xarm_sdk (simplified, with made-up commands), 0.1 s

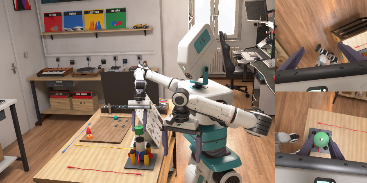R 419 -55 212, 20 37 -91, 87 -48 0, 50. L 365 393 283, 0 0 -100, 70 -71 0, 128. Base. Camera 780 1282 890, -25 -92 -31, -96 29 -7
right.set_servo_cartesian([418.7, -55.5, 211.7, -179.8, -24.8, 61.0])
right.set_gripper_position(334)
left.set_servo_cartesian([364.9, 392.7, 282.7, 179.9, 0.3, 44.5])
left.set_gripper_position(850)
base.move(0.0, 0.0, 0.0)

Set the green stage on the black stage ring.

right.set_servo_cartesian([417.9, -56.0, 184.7, -179.8, -24.9, 61.0])
right.set_gripper_position(268)
left.set_servo_cartesian([365.0, 392.7, 282.6, 179.9, 0.3, 44.5])
